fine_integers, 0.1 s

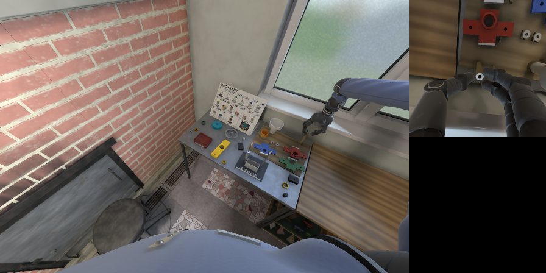R 819 -722 922, 0 0 -100, 47 88 0, 18, tips 0 -20 176, 15 20 178, -15 20 178. Base. Head 2 50. Camera 134 -7 1672, 64 3 -77, 4 -100 -1
81900,-72236,92221,7622,30442,63,1757,0,-1993,17635,1517,2041,17771,-1517,1988,17776,0,0,0,357,8729

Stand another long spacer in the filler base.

81905,-72315,91044,7619,30432,72,1388,0,-1937,17623,1517,1910,17772,-1517,1904,17777,2,-3,2,359,8729
